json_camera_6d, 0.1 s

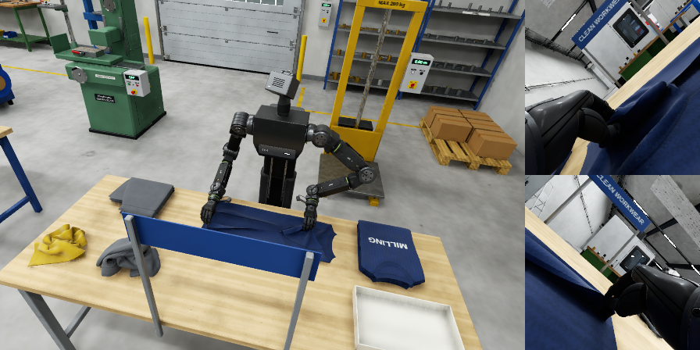R -280 247 1543, -19 98 -7, -11 -9 -99, 0, tips 12 42 101, 18 49 106, 3 47 106, -11 41 102, -24 43 92. L 224 272 1546, -17 98 8, 14 -5 99, 0, tips 14 -39 102, 18 -51 105, 3 -50 104, -10 -47 102, -23 -49 92. Base. Camera 1155, 7 -81 -58
{"right": {"position": [-0.280, 0.247, 1.543], "rotation": [0.976, 0.177, -0.128, -0.114, -0.089, -0.989], "gripper": 0.000, "thumb": [0.012, 0.042, 0.101], "index": [0.018, 0.049, 0.106], "middle": [0.003, 0.047, 0.106], "ring": [-0.011, 0.041, 0.102], "little": [-0.024, 0.043, 0.092]}, "left": {"position": [0.224, 0.272, 1.546], "rotation": [-0.976, -0.178, 0.124, 0.136, -0.053, 0.989], "gripper": 0.000, "thumb": [0.014, -0.039, 0.102], "index": [0.018, -0.051, 0.105], "middle": [0.003, -0.050, 0.104], "ring": [-0.010, -0.047, 0.102], "little": [-0.023, -0.049, 0.092]}, "base": [0.000, 0.000, 0.000]}

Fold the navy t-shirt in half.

{"right": {"position": [-0.281, 0.247, 1.542], "rotation": [0.976, 0.177, -0.128, -0.114, -0.090, -0.989], "gripper": 0.000, "thumb": [0.015, 0.051, 0.097], "index": [0.017, 0.037, 0.101], "middle": [0.004, 0.041, 0.103], "ring": [-0.011, 0.042, 0.102], "little": [-0.023, 0.043, 0.092]}, "left": {"position": [0.225, 0.274, 1.545], "rotation": [-0.976, -0.176, 0.126, 0.136, -0.045, 0.990], "gripper": 0.000, "thumb": [0.015, -0.047, 0.098], "index": [0.017, -0.042, 0.102], "middle": [0.003, -0.048, 0.103], "ring": [-0.010, -0.047, 0.102], "little": [-0.023, -0.048, 0.092]}, "base": [0.000, 0.000, 0.000]}
